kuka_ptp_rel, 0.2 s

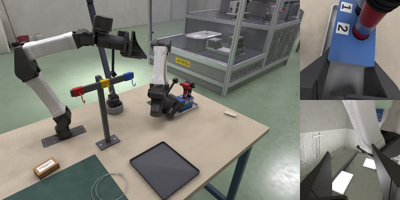R joints 73 -18 99 24 91 -19, 193 72 1208, 31 92 -24, -92 23 -31, 75. L joints 44 12 135 71 121 -34, 211 305 899, -1 73 -68, 100 1 0, 60. Camera 920 -380 1493, -71 49 -51, 57 82 -1

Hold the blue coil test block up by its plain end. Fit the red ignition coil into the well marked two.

L: PTP_REL {A1 0.00, A2 0.00, A3 0.12, A4 0.02, A5 0.73, A6 -0.01}
L: GRIP(72.8)
